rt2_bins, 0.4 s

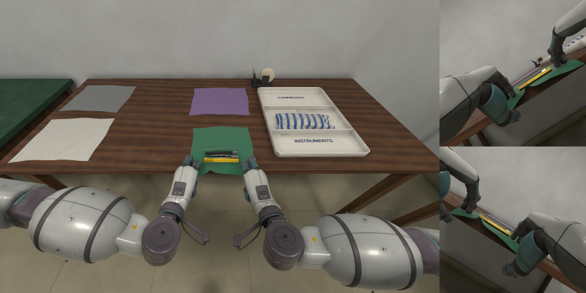R 548 -93 791, 66 9 -75, 74 8 66, 68, tips 21 14 154, 30 103 155, 6 102 154. L 556 92 798, 66 -6 -74, -74 7 -67, 37, tips 22 -31 153, 30 -86 154, 6 -90 154. Base. Head 0 49. Camera 233 0 1322, 66 0 -75, 0 -100 0

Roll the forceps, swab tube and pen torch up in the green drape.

0 131 128 131 128 128 128 137 128 130 128 128 123 128 128 123 128 129 128 130 128 128 128 183 128 128 128 128 129 128 128 129 128 128 128 128 128 128
